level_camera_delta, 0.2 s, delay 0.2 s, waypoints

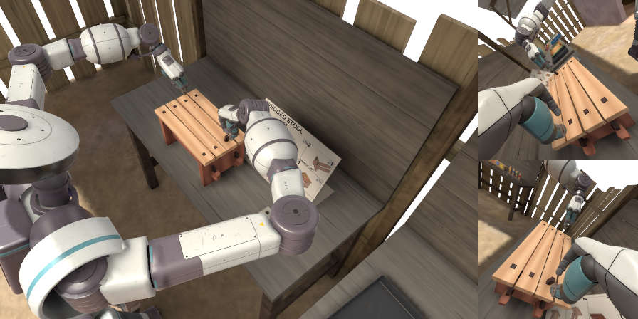R -45 1058 950, -4 100 7, -54 -8 84, 12, tips 21 36 153, 23 80 155, 9 55 91. L -256 1060 1208, 23 97 7, -68 11 73, 11, tips 22 -36 153, 23 -81 155, 9 -54 93. Base. Camera 1323, 0 79 61, 100 0 0

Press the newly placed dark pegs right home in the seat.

R506527493501500501501t500501500i501500500m500499501 L495526506500500499501t500500500i500500500m500500499 B500501500
